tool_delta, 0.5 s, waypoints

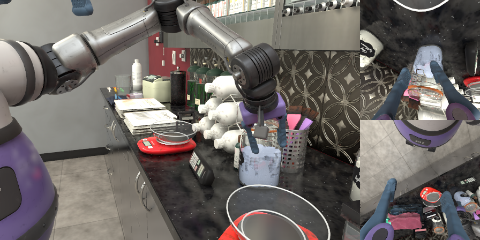R -158 -52 348, 0 100 0, 42 0 91, 100. L 207 215 605, 32 86 39, -95 30 10, 46. Camera 354, 0 26 97, 100 -1 0

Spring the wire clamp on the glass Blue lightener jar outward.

R500500500 L500500500500500501454
